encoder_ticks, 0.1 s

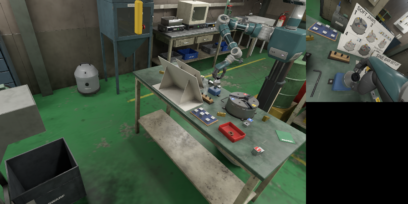R joints 102 49 -129 128 -141 71 -68, 469 -157 970, -2 0 -100, 96 -29 -2, 33, tips 15 23 125, 24 71 125, 7 71 125, -10 41 66, -21 39 60. Torso joints 783. Base. Camera 1585 724 1618, -42 -70 -58, -88 47 6
3213,2605,583,3502,448,2857,1269,33,15,23,125,24,71,125,7,71,125,-10,41,66,-21,39,60,783,0,0,2048

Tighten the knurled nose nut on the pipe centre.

3272,2696,512,3488,419,2574,935,33,15,22,125,23,72,125,7,71,125,-10,40,65,-22,39,59,783,0,0,2048
